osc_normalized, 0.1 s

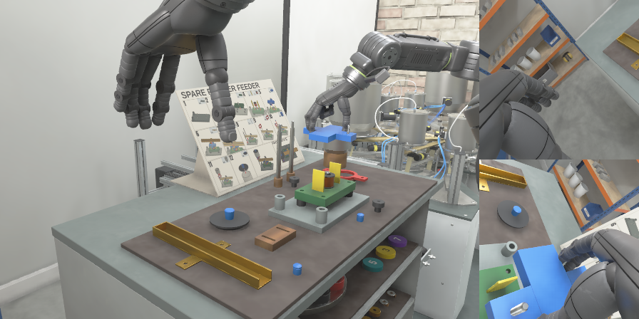R 474 -119 195, 1 -1 -100, 79 61 0, 59, tips 12 6 105, 19 79 106, 6 75 105, -9 36 47, -18 35 43. L 300 454 324, 0 0 -100, -100 0 0, 81, tips 13 10 103, 18 -89 104, 3 -90 105, -11 -90 102, -24 -88 86. Base. Camera 29 688 397, 64 -71 -29, -75 -67 0

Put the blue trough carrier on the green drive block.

[-0.003, 0.000, -0.065, 0.006, 0.004, -0.014, -0.08, 0.000, 0.000, 0.000, 0.000, 0.000, 0.000, 0.000, 0.000, 0.000, 0.000, 0.000, 0.000, 0.000, 0.000, 0.000, 0.000, 0.000, 0.000, 0.000, 0.000, 0.000, -1.00, 0.000, 0.000, 0.000, 0.000, 0.000, 0.000, 0.000, 0.000, 0.000, 0.000, 0.000, 0.000, 0.000, 0.000, 0.000, 0.000, 0.000, 0.000]
